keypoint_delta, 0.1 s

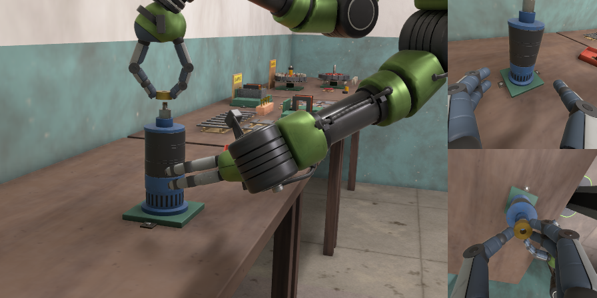R -107 118 978, 5 100 1, 99 -5 14, 22, tips 0 -20 144, 12 19 147, -12 18 146. L -31 248 895, -63 34 70, 75 0 66, 104, tips 0 61 145, 12 -60 147, -12 -60 147. Base. Camera 357, 1 23 97, 100 -2 0

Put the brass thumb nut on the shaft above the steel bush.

R501504500514500501484501497t500517494i500485495m500487495 L500500500503500503497500497t500500500i500500500m500500500 B500500500
